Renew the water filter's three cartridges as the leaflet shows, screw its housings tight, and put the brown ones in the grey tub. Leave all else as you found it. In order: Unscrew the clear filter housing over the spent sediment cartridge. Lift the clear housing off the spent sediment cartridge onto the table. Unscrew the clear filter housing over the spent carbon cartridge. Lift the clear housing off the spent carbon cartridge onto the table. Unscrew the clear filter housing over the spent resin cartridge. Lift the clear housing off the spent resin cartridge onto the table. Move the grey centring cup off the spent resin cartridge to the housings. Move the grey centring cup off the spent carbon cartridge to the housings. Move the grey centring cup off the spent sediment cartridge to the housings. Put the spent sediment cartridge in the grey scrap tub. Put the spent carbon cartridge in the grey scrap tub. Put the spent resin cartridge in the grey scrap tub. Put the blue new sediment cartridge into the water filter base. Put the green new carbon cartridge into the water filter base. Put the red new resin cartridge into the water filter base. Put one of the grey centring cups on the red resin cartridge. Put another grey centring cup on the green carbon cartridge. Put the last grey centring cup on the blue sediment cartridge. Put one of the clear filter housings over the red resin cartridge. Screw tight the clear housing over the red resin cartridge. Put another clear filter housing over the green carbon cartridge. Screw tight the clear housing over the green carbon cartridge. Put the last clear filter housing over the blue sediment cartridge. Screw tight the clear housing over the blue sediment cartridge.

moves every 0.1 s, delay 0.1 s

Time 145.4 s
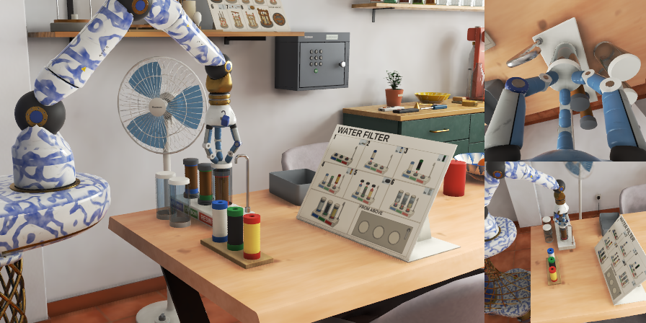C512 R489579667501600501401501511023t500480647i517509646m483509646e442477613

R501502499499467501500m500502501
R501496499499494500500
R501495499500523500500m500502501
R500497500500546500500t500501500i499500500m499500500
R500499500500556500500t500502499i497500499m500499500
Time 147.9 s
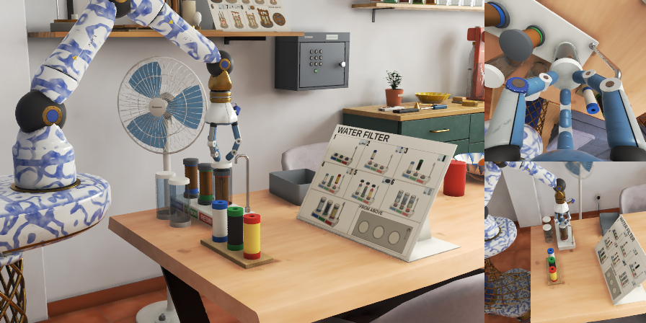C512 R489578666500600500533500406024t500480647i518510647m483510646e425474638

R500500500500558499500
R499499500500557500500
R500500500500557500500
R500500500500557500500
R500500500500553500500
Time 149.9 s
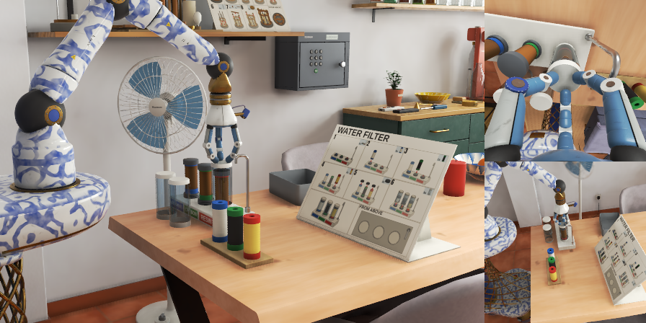C512 R489579666501600500540500408024t500481646i517511646m483511646e425474639

R499509500500441502500t500498502
R499509500499441501500m500498502
R499509501499441501500i501498501
R499510500500442501500
R499510500500442501500i502498501
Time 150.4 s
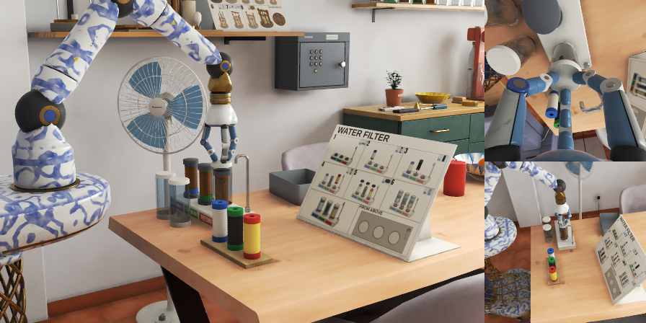C512 R489579666500600500600500495023t500481647i517511647m483510647e429473632

R498510500500441501500t500497501i502498501
R498510500500441501500
R499510499499442501500
R499510499499442501500i502498501m499499501
R499510499499441502500
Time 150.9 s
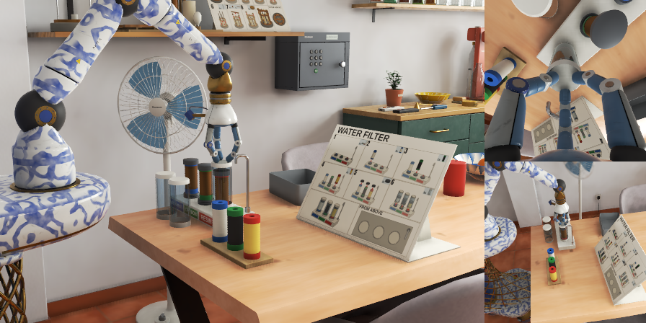C512 R489579667501600500550499587023t500480647i517510646m483509647e433473626

R499510498499441502500i503498501
R499510498499442501500
R500510498499442501500
R500510498499442501500
R500510498499441501500m499501501
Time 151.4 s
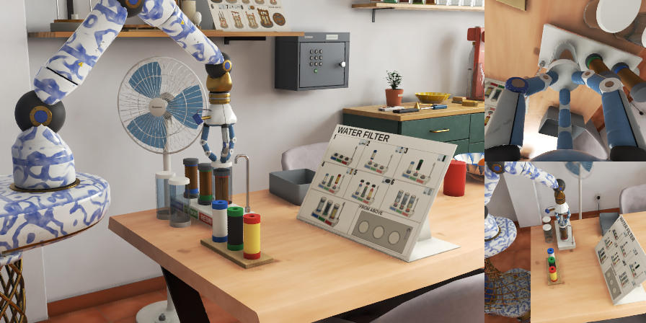C512 R489579667501600500445500584023t500480647i517509646m483509647e437474619

R501510498499441501500
R501510498499442501500i503499501
R501510499499442501500
R501510499499442501500e517511483
R501510499500441501500m498501501
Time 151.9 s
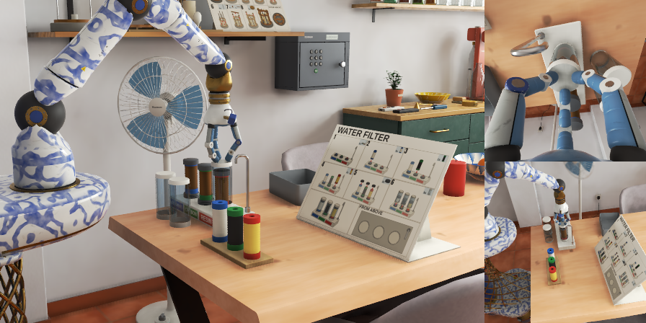C512 R488578666500600500401500489023t500480647i517509646m483509646e443477612

R502510500500445501500i503500501
R501510500499466500500i504500502m499502502
R500510500499488500500m499502502
Rm499502502
R501510500500499501500
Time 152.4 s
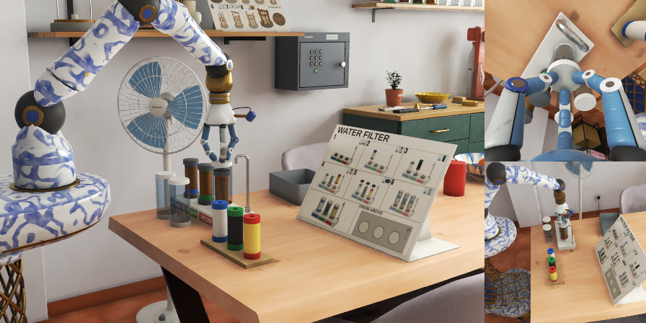C512 R489578666501600500426501433023t500480646i517510646m483509646e446479608

Rm498503502
hold
R500508500t500494502i507501502m495505502
R500498500t500487502i513504502m489509502
R501487500t500479501i520509501m482513501
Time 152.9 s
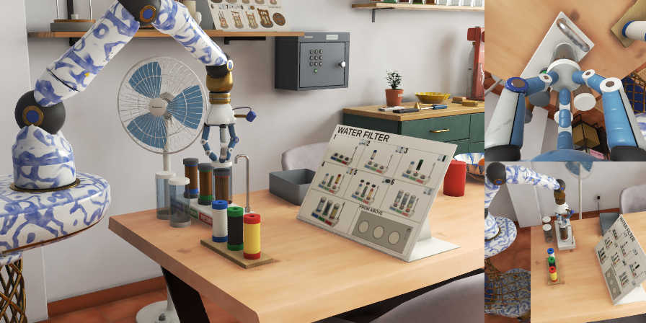C512 R489578666500600500426500432031t500476647i521510647m480512647e445479608

R501478500t500478499i520511499m480512499
R500477500500503500500t500486499i512509499m487507499
R500486501500521500500t500495499i504505499m494502499
R500496500500540500500
R500500500500549500500
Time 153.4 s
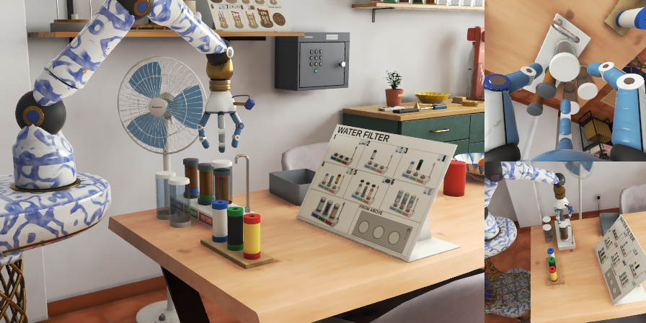C512 R489570666500600500409500458071t500456647i538522647m462522647e441475609

R500500500500550500500
R500500500500549499500
R500500500500550499500
R500500499500550500500
R500500500500550500500
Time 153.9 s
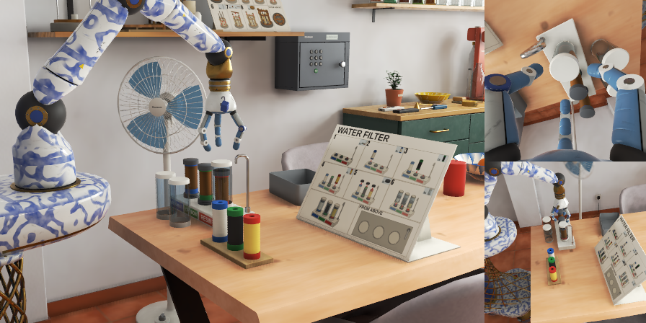C512 R489570666500600500414500551071t500456647i538522647m463522646e436472614

R500500500500549500500
R500500500500549500500
R500500500500550500500
R500500500500550500500
R500500500500550500500
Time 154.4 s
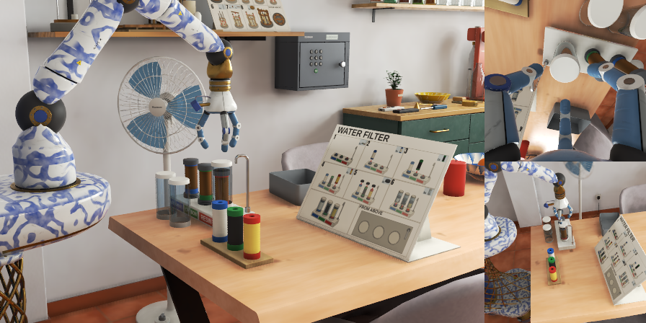C512 R489570666500600500492500600071t500456647i538522647m463522646e433471620

R500501499500546500500
R500506500500528500500
R500511500500510500500
R501509500
hold
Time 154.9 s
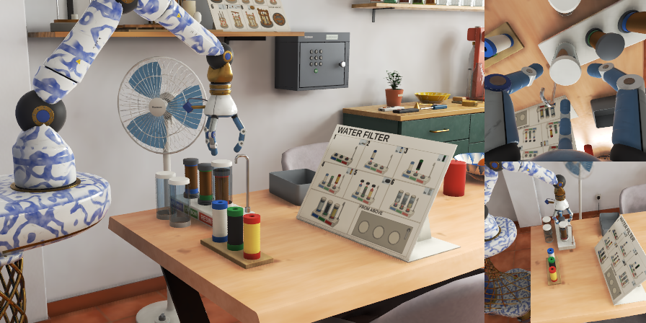C512 R489573666500600500537500593071t500456647i538522647m463522646e433472623

hold
hold
R500510500
R500519500
R501521501
R500519500
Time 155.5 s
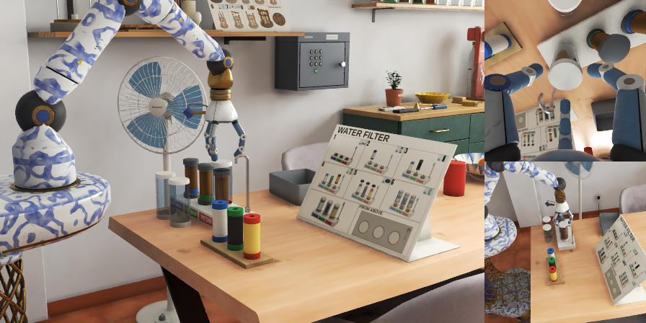C512 R489579666499600500536501593071t500456647i538522647m463522646e435474624

R500515500501500499500
R500511500
hold
R500501500
hold
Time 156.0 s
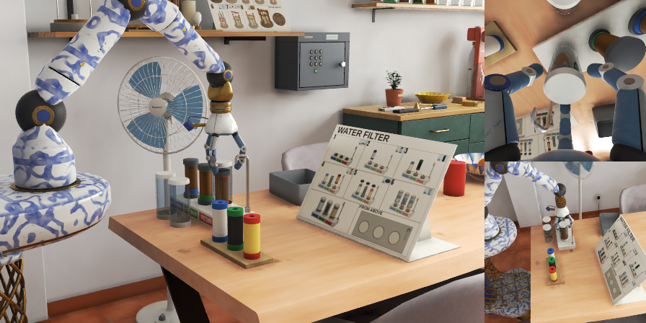C512 R489585667500600501536499593071t500456647i538522647m463522646e437475625

hold
Rt500506500i495497500m505497500
R500499500500499500500t500511500i490494500m510494500
Rt500512500i490494500m510494500
Rt500509498i489494497m511494497
Rt500519493i476486489m524486489
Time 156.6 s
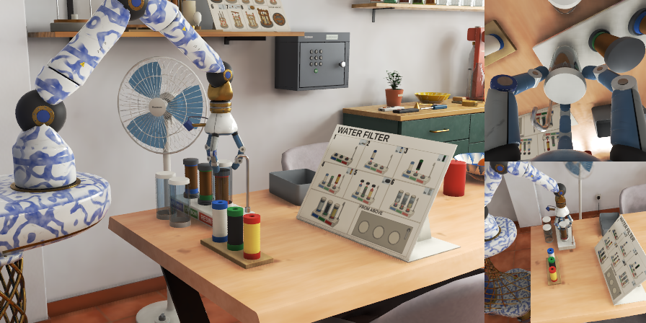C512 R489585667500600501535499594055t500465647i531518647m469518647e437475625

R500500500500496500500t500530486i463479478m537479478
R500500499500479500500
R500500499500462500500
R500500500500455500500t500527488
R500499500499457500500
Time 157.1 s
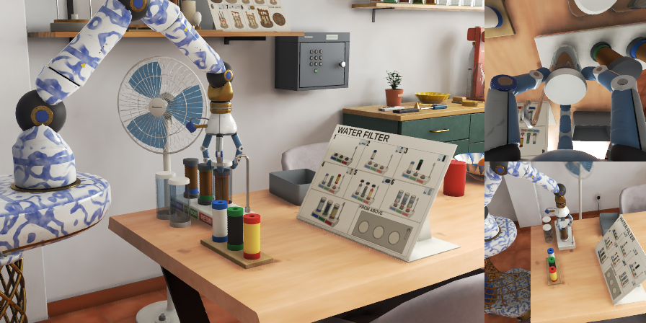C512 R489585666500600501488499599051t500467646i529517646m470517646e439476622

R500495500499473500500t500527488
R500493500500490500500
R499495500
hold
R500499500
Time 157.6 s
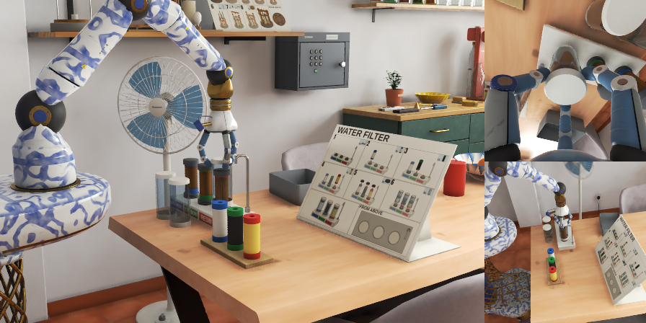C512 R489583666500600500464500593051t500467646i529517646m470517646e439475620

hold
R500499500
hold
R500495500
R500489500
R500481500
R500473500
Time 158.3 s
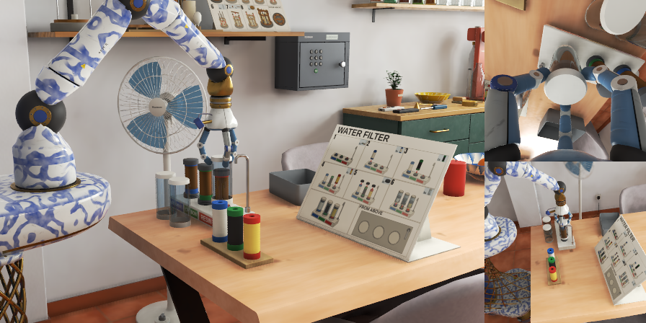C512 R489580667500600500464500593051t500467646i529517646m470517646e437474619

R500463500e489491491
R500452500
R499450499500503500500
R498456499500507500500
R495469493500512501500
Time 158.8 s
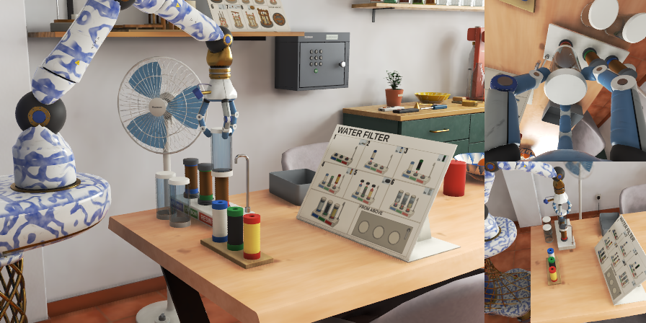C512 R489557666501600501467500594051t500467646i529517646m470517646e429468615

R489485484500517501500
R483500476500523500500
R479513471500529500500
R480527472500533501500
R483539476500535501500
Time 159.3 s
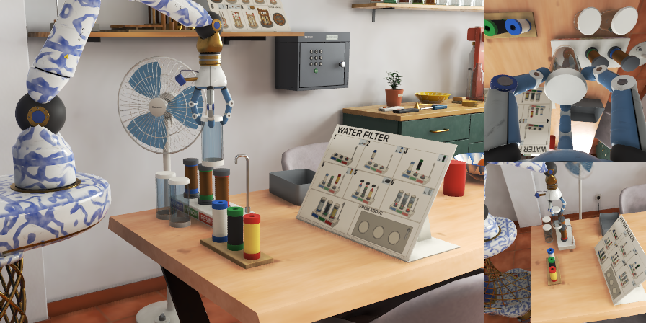C512 R481555655501600501510499600051t500467646i529517646m470517646e418462611

R485546479500537500500
R486550480499539500500
R487550482499539500500
R490549487500537500500
R494541492500527500500
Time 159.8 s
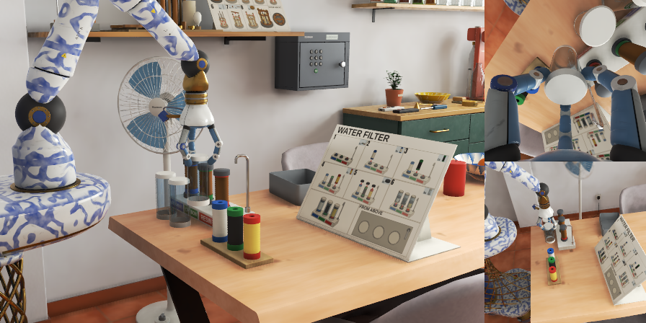C512 R473582644500600500573500568051t500467646i529517646m470517646e423464614

R497531496500513500500
R499522499
R500515500
R500509500
R500504500
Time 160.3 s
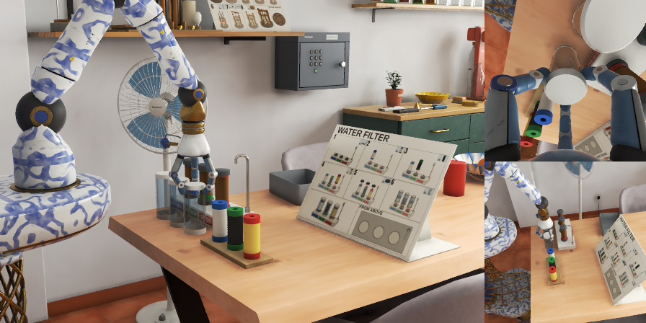C512 R472596643500600500585500553051t500467646i529517646m470517646e430469617

Rt500528488i463480479m537480479
R500502500500500500500
hold
Rt500515495i479489492m521489492
R501502501t500499500i499500500m500499500
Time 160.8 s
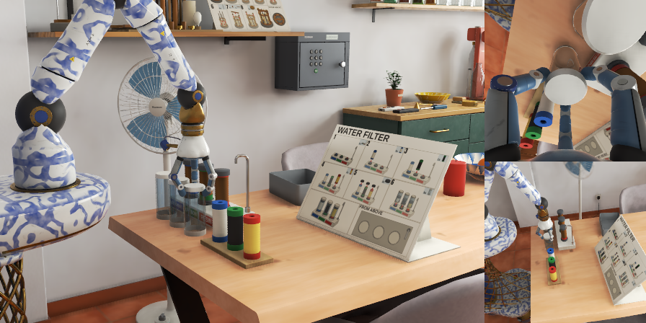C512 R472597643500600500585500553052t500467646i530517646m470517646e430469617

R501502501500499500500i501500500m499500500
Rt500499500i501501500m499501500
Rt500499500i501501500m499501500
R500501500500499500500t500498500i502501500m499502500
R500496500t500494500i506504500m495504500
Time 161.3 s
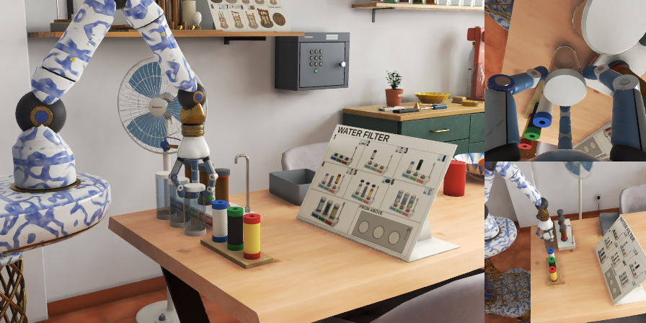C512 R472597643501600500584500554058t500463646i532518646m468518646e430469617

R500490500t500492500
R500482500t500495501m496502501
R500474500500499500500
R502470502500495501500i501500501
R505470507500489501500
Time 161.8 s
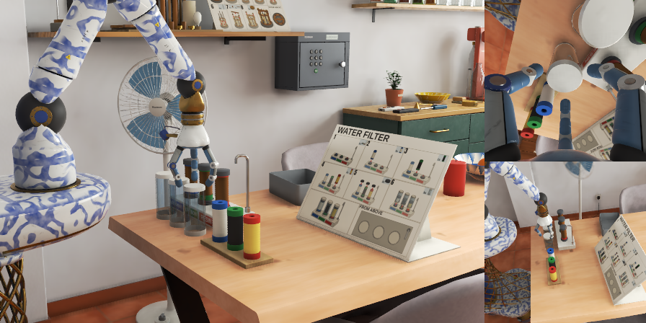C512 R472586643501600500582499557070t500457647i537522646m463522647e423465614

R511471515500482500500
R517470523499477500500
R523470530499474500500
R527471537500472500500
R525476536500473500500
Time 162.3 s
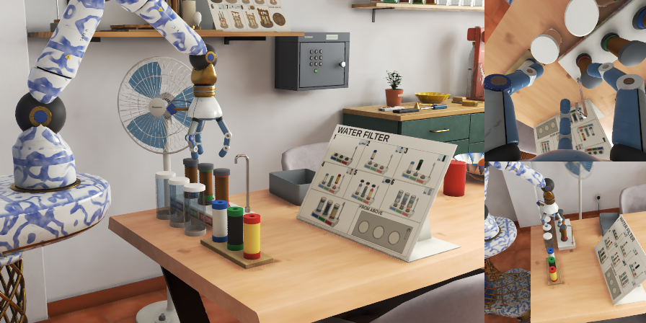C512 R482569657500600500550500587070t500457647i538521647m463522647e425466616

R521484529500478500500
R515499520500484500500
R508520510501488500500
R503531505501491500500
R501532501
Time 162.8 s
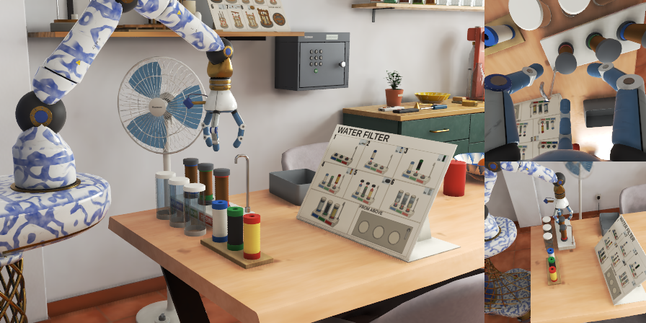C512 R489573666500600500522500598070t500457647i538521647m463521647e434472620

R500524500
R499511500
hold
hold
hold
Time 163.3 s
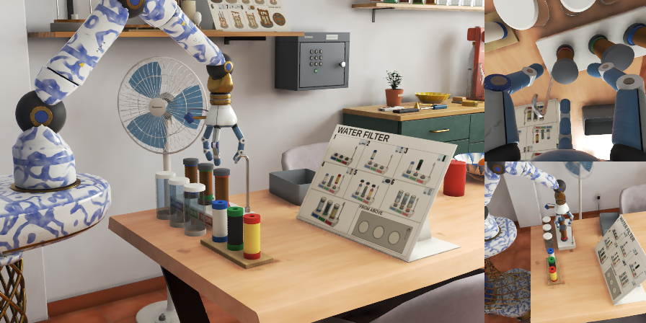C512 R489579666500600500521500598070t500457647i538521647m463521647e436474621

R500511500t500505500i495498500m505497500
R499521500
R500521500t500505500i495498500
R500514499t500504499i496497499m504498499
R500507499t500508498i491494497m509495497
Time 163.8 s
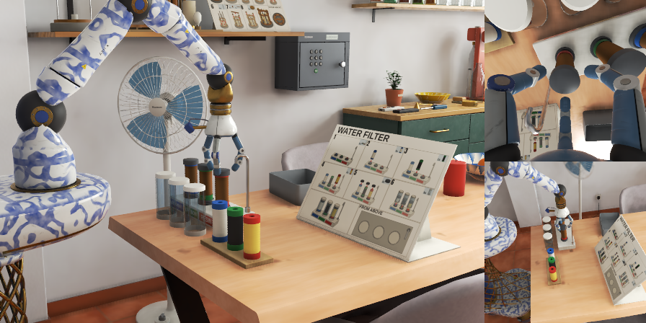C512 R489587666500600500521500598059t500462647i533519647m468519647e439477623

R500502500t500501500i499499500m500499500
Rm498501501
hold
Rt500502500i498499500m502499500
Rt500505500i496498500m505498500
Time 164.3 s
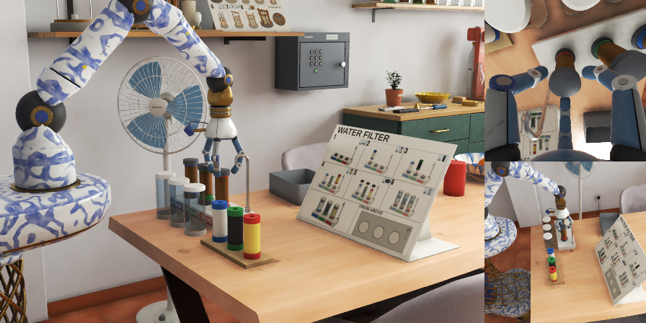C512 R489588666500600500521500598056t500464647i531518647m469518647e439477623

Ri495498500m505497500
Rt500505500i496498500m504498500
R500500500500499500500t500502500i498499500m501499500
Rt500505499i494496498m506496498
R500498500t500509497i489493496m512493496e502500497
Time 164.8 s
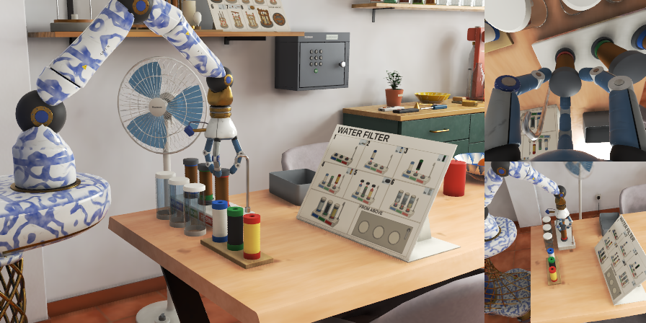C512 R489588666500600500520500598045t500470647i526515647m474515647e440477623

R500492500t500512496i485491494m516491494
R500484500
R500474500
R499468499i487493495
R497471495m513491494
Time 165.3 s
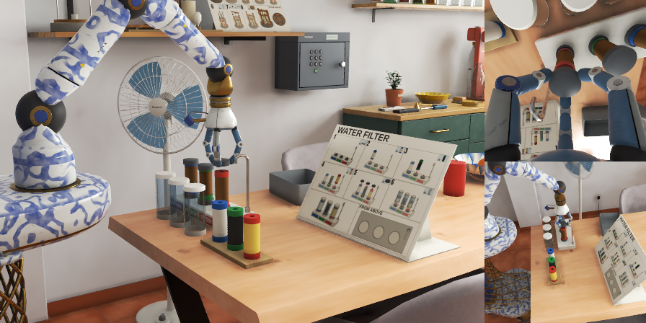C512 R489577666500600500521499598042t500470646i525514646m475515646e436473620

R493478490499501500500
R487490483499503500500
R482501475500504500500
R477512467500504501500
R474519463500505501500
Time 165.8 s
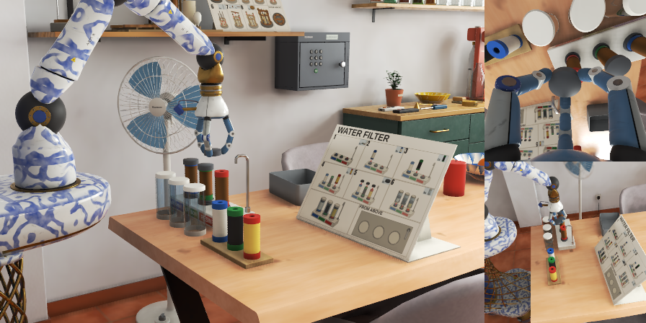C512 R481574655501600500526500597042t500470646i525514646m475514646e426466614

R476521467500505500500
R482522474500504500500
R489523484500503501500
R494522492499502501500
R497518497
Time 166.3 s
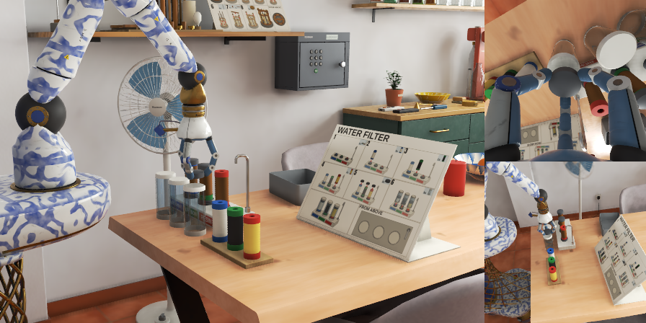C512 R472587643500600500532500595042t500470646i525514646m475514646e425465611

R499513499
R500507500
R500502500
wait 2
Rt500506498i493497498m507495498
Rt500499500i499500500m501500500
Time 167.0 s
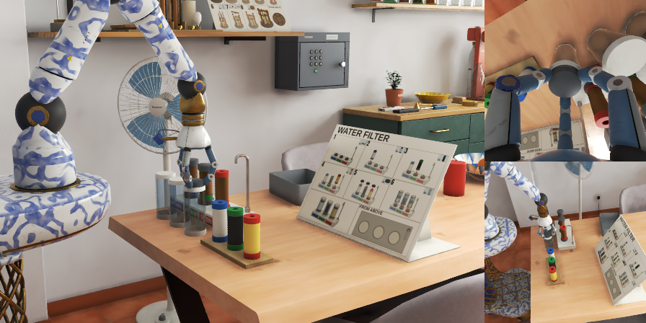C512 R472590643500600500532500595042t500470646i525514646m475514646e427466612

R500501500500499500500i501500500m499500500
R500500500t500498500i501501500m499501500
R500495500t500498500i502501500m498501500
R500488500t500497500i502501500m498501500
R500480501t500495500i505503500m495503500
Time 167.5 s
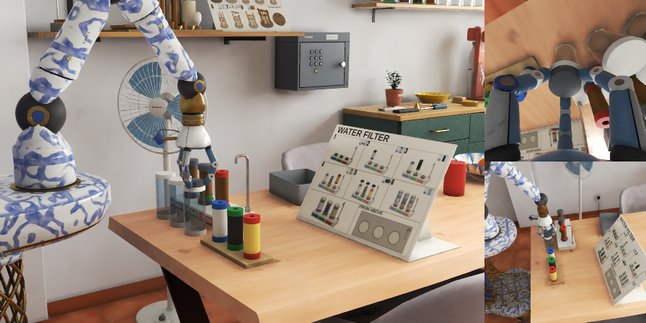C512 R472589643500600500532500595047t500468646i527515646m473516647e426465612

R501477503500499500500
R501479509500497500500
R502484517500495500500
R503489527500494500500
R505494535500494500500
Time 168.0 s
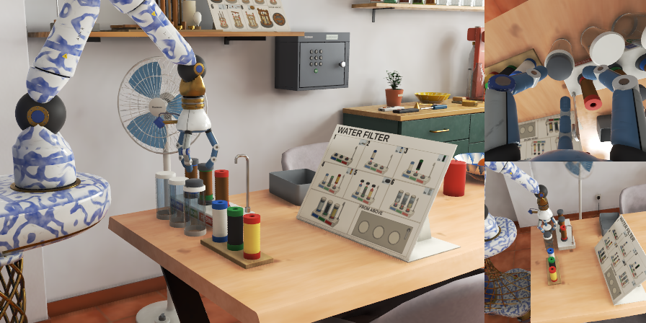C512 R472578648501600500526500596057t500463646i531518646m468519647e422463612

R506498544500492500500
R506499552500491500500
R506500554500490500500
R506502551501491500500
R505505541501493500500
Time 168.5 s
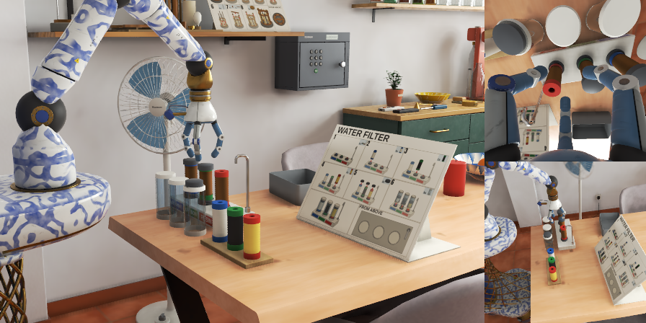C512 R476577675500600499510501599057t500463646i532518646m468519647e432472625

R503507529501494499500
R501504514
R500501504
hold
hold
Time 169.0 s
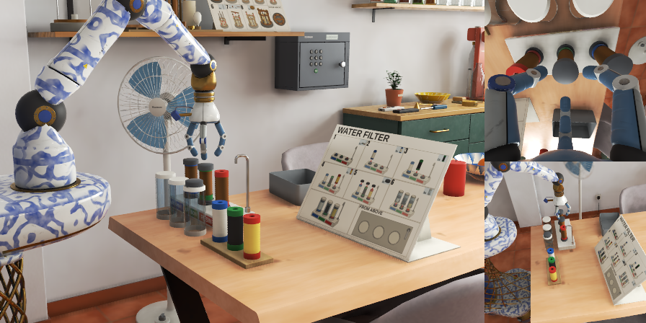C512 R477579685500600500503500600058t500463646i532518646m468519647e434475629

R500511499
R499521499500500501500
R500520500
R500514500
R499507499
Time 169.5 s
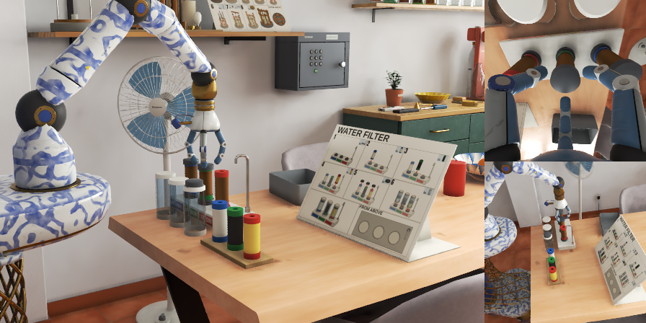C512 R477587685499600500504500600058t500463646i532518646m468519647e437478631

hold
hold
Rt500503500i498499500m502498500
Rt500505500i496498500m504497500
R500500500500499500500
Rt500505500i496498500m504498500
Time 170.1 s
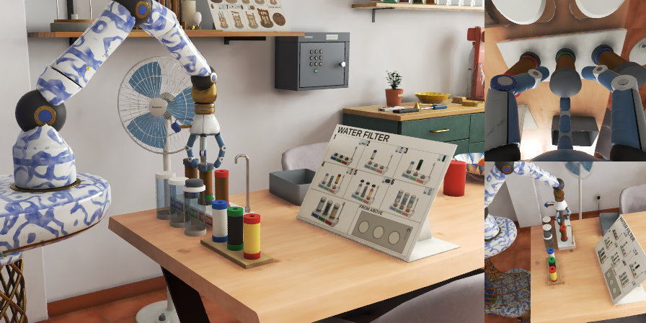C512 R476588685500600500503500600050t500467646i529517646m471516647e437478631

Rt500505500i496498500m504498500
R500498500500499500500i496498500m504498500
R500492500t500502499i497498499m504498499
R500486500t500506498i492495497m509495497
R499481498t500511496i486492494m515492494
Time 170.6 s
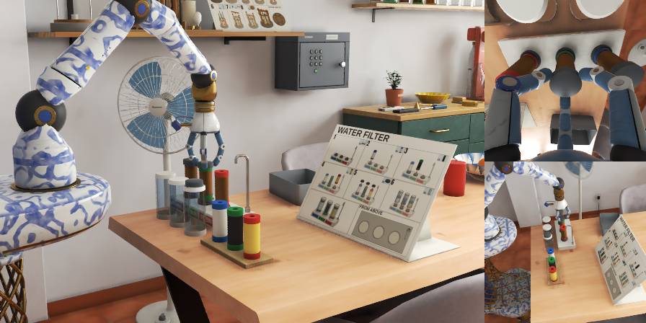C512 R476585685500600500502500600044t500471646i526515646m474515647e436477630

R497479496500501500500i485492494m515492494
R492484490500502500500m514492494
R487490483
R483496476500502500500
R480500471e485485481
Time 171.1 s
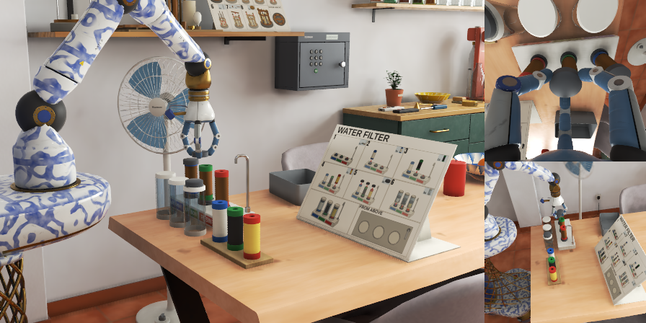C512 R471578678500600500505499600042t500472646i525514646m475514646e429470624

R478505470500502501500
R479508471500502501500
R482511476499502501500
R486514481499502500500
R492517488
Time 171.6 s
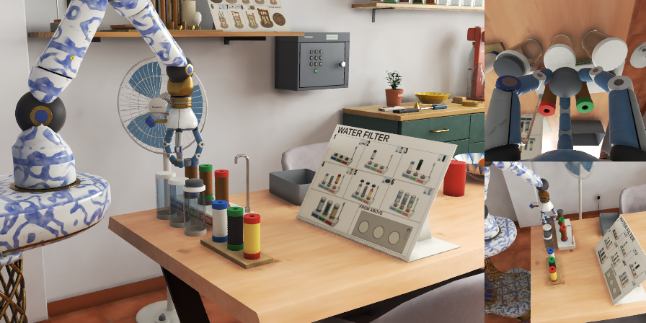C512 R461583664500600500508500600042t500472646i525514646m475514646e422465617

R496518494
R498516498500501501500
R499512499
R500506499
hold
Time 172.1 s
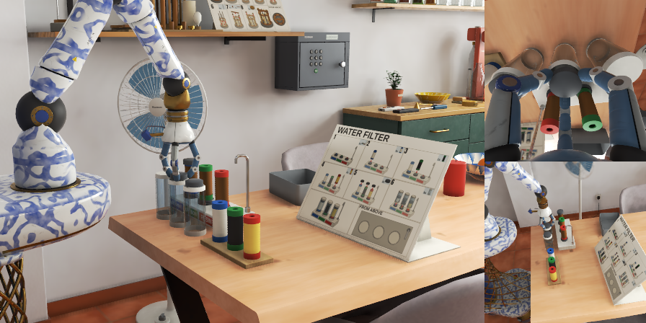C512 R460590662500600500509500600042t500472646i525514646m475514646e426467619

hold
Rt500505499i493496498m507496498
R500501500500499500500t500499500i499500500m501500500
Ri501500500m499500500
R500500500t500498500i501501500m499501500
R500495500t500498500i502501500m499501500
